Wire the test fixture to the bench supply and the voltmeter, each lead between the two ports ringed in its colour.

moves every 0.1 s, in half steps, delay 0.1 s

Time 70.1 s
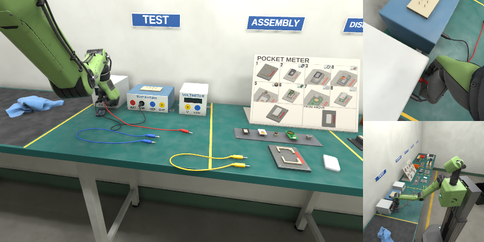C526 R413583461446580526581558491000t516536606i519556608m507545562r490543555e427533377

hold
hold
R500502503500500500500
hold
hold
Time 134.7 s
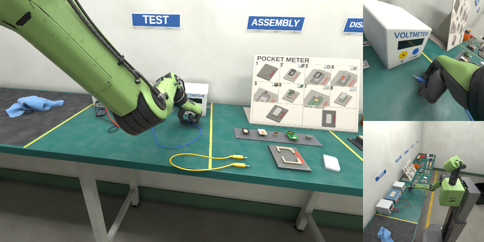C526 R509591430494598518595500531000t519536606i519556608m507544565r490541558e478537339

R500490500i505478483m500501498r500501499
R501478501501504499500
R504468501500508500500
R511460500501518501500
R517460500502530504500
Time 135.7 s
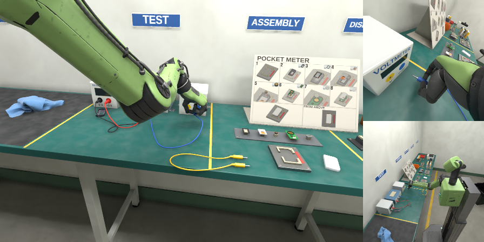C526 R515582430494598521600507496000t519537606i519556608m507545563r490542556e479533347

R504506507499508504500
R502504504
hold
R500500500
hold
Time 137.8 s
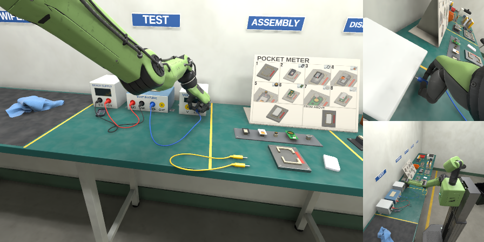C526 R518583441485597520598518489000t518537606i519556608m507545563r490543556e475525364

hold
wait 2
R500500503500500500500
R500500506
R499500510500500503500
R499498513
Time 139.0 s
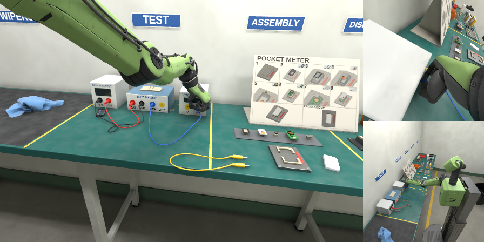C526 R518583444482596521597521488000t517537606i519556608m507545563r490543556e474521369

hold
R496496516
R496496516503498500500
Rt504521485i505478483
hold
R499504504500500500500
hold
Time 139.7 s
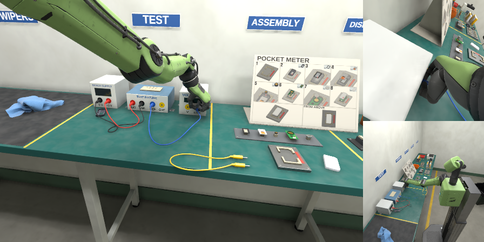C526 R518583445481596520597522488000t516537605i518556608m507545563r490543556e474519371

hold
R499502507
R499502507t503519488i504481486
R497500511t502508496i502491495
R496496516501496501500t500499500i500500501
Rt500498500i500502500
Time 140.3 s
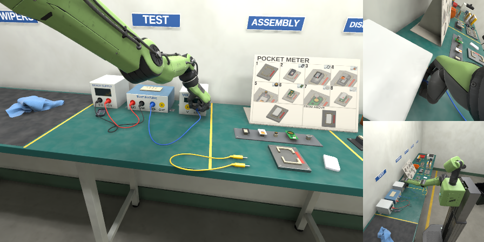C526 R518583445481596520597522487000t517536605i519556608m507545563r490543556e474519371

R496500507500498500500t500497500i499503500
R496502496t500495501i499503499
R498500490499502499500t500493501i499508499m500499504r500498504
R503496489499502499500i499509499m500499506r500499505
R505490489497502497500t501497500i499506499m500500506r500499505
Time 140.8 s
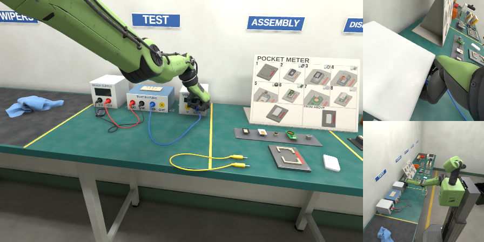C526 R518583446481596520597522488008t516531606i518562608m507545563r490543557e474519371

R504478484496502496500i500501500m500500506r500499505
R502468477496502493500m500500505r500499504
R501462473496502493500m499499504r500499504
R498464470496502493500i500499500
R495472476497502494500m500500501
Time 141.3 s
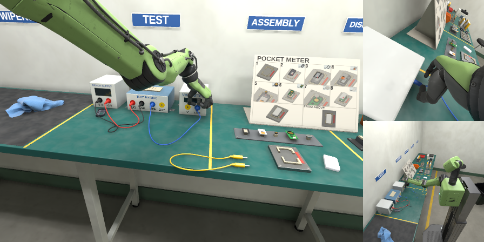C526 R519577441485597518597517486013t517528606i517567607m506544573r490541565e476523365

R495480482497502497500m500500501
R497488492
hold
R500500500500500500500
R500500500
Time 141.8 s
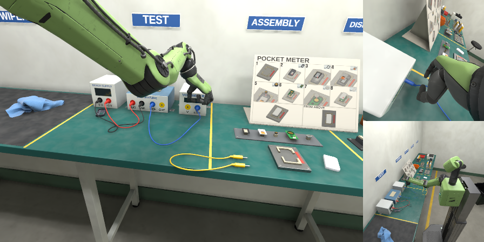C526 R518573437488598516598514484012t517528606i517567607m506543574r490540566e478525361

R497500500 B500500499
B500500491
B500500475
R501500499 B500500456
R504500498 B500500445
R504500498 B500500446
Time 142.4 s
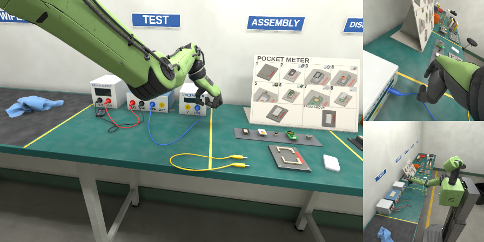C526 R529573426490598517596514476012t517528606i517567607m506543574r490540566e482525356

B500500459
B500500479
R495498504
hold
hold
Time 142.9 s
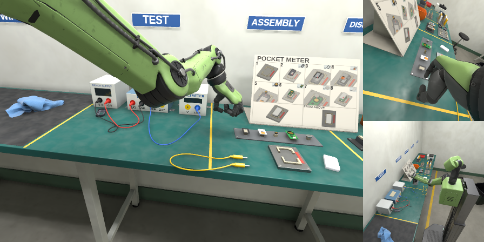C526 R541572412491598518593514467012t517528606i517567607m506543574r490540566e488525344

hold
hold
R502496489501508498500t500497500i500502500
R502494475499516497500
R505492453499528494500
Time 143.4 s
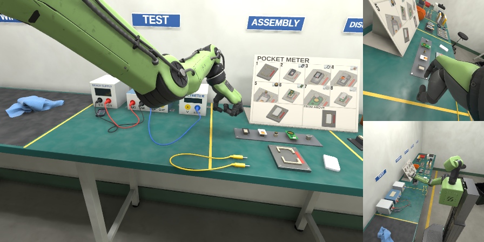C526 R542572410493598519592513462015t517526606i517568607m506543574r490540566e489525343

R506494432500540493500
R503502411500550488500
R499512399500554486500
R492528395498552484500
R488540397495548485500
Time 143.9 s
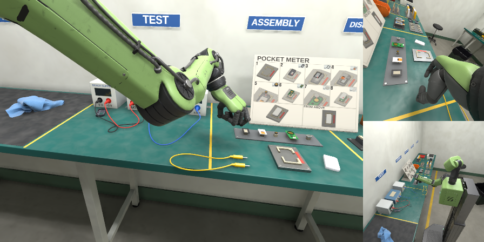C526 R543573391510598518572506431016t517525606i517569607m506543574r490540566e491529332

R486546407496538488500
R488542423498530489500
R489534443498522492500
R492522464499514494500
R495510485
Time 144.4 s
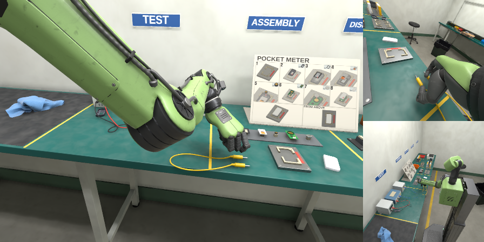C526 R540583371524596511550498413016t517525606i517569607m506543574r490540566e490533319

R499504494
R498500499
hold
R500500500
R504504501
R509508501
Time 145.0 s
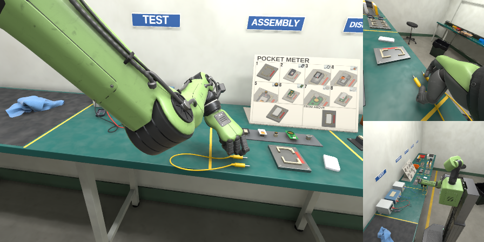C526 R540584369525596511549497413016t517525606i517569607m506543574r490540566e490534317

R512514500
R514520500503500499500
R514524500
R513524499502500501500
R507522500
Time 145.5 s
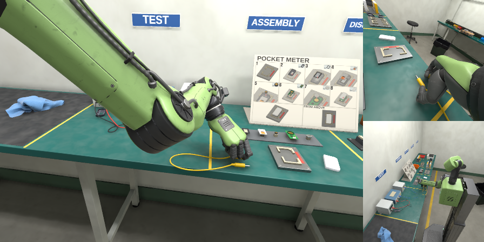C526 R543588369525596512549499413016t517525606i517569607m506543574r490540566e490534318

R504518501501500503500
R502512501
R499506502
hold
Ri499501500
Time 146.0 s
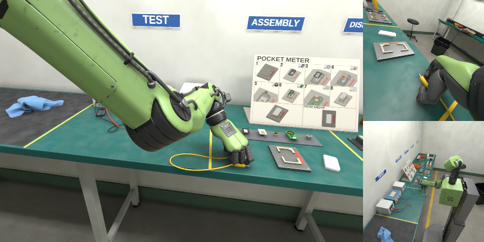C526 R544592369523597513549500413016t517525606i517569607m506543574r490540566e489534320

R500502500
hold
hold
R498500499t500504500i500496500
R500496500
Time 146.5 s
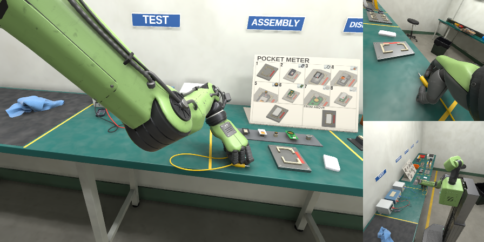C526 R544592369523597513549500413016t517525606i517569607m506543574r490540566e489534320

Rt500504500i500495500
R499498502i500495500
Rt500502500i501495500
Ri501495500
Rt500502500i500495500
